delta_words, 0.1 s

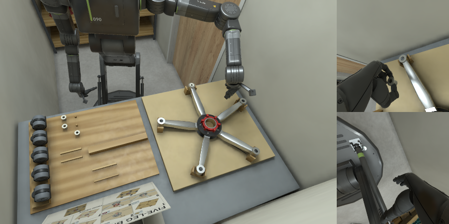R -431 1288 970, 50 54 68, -69 72 -7, 96, tips 15 -12 123, 21 106 124, 4 106 125, -12 107 122, -28 104 102. L 395 824 647, -14 99 -6, -71 -15 -69, 3, tips 18 -33 106, 19 -58 108, 7 -45 62, -10 -43 55, -22 -42 51. Base. Camera 1776, 9 84 54, 99 -11 0

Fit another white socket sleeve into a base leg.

R right 0 tipaway 0t500500500i500500500m500500500r500500500l500500500 L right 53 down 4 away 6 ccw 11 close 3t500494496i501509496m500501500r500500500l500500500 B500500500
